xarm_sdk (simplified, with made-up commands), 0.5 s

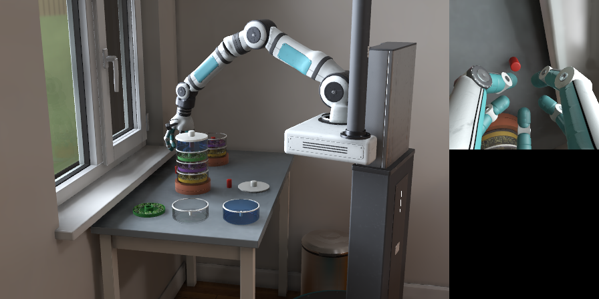R 763 -22 108, 22 -1 -98, 60 -78 15, 40, tips 0 -28 146, 27 -9 146, 16 22 146, -17 23 146, -27 -9 146. Base. Camera -601 1783 713, 51 -82 -26, -85 -53 -1
arm.set_servo_cartesian([763.3, -22.4, 108.3, 171.4, -9.4, 39.0])
arm.set_gripper_position(216)
arm.move_thumb(0.0, -28.2, 146.3)
arm.move_index(27.1, -9.1, 146.3)
arm.move_middle(16.1, 22.5, 146.4)
arm.move_ring(-16.8, 22.8, 146.2)
arm.move_little(-27.1, -8.7, 146.3)
base.move(0.0, 0.0, 0.0)

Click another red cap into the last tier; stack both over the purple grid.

arm.set_servo_cartesian([765.2, -9.8, 64.7, 179.6, -0.1, 38.0])
arm.set_gripper_position(218)
arm.move_thumb(0.0, -27.9, 146.5)
arm.move_index(27.2, -9.2, 146.2)
arm.move_middle(16.2, 22.8, 146.5)
arm.move_ring(-16.7, 22.1, 146.5)
arm.move_little(-27.3, -8.6, 146.2)
base.move(-0.1, 0.0, 0.0)
